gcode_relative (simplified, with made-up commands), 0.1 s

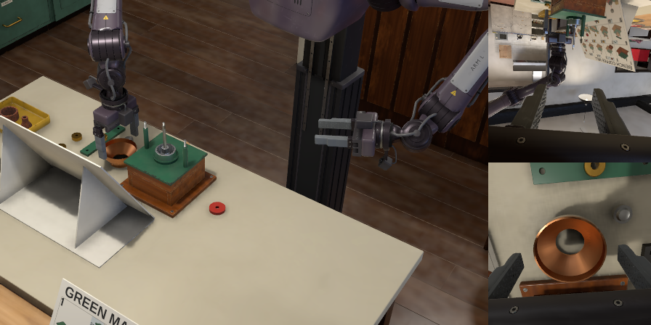R 485 -233 63, 0 0 -100, -99 -12 0, 110. L 280 242 229, 48 -87 -12, 88 48 0, 53. Base. Camera 1402 938 1200, -60 -49 -63, -65 76 3

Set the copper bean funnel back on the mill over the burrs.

T1 G91 G1 X-0.1 Y0.1 Z-5.6
